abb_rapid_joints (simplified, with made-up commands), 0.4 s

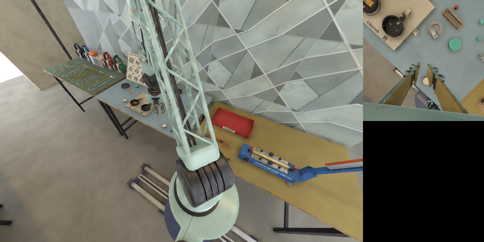R joints 35 38 130 -27 5 46, 532 -368 93, 8 -11 -99, -81 -59 0, 26. Torso joints 205. Base. Camera 20 143 792, 34 -56 -75, -86 -52 0
MoveAbsJ [34.9,37.9,129.9,-27.5,5.4,46.5], v10, fine, tool0;
g_MoveTo 26.5;
Set_torso [204.9];
Set_base [0.0,0.0,0.0];

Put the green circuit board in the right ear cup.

MoveAbsJ [36.8,37.6,132.5,-10.4,3.8,14.3], v200, fine, tool0;
Set_base [0.1,0.0,0.0];
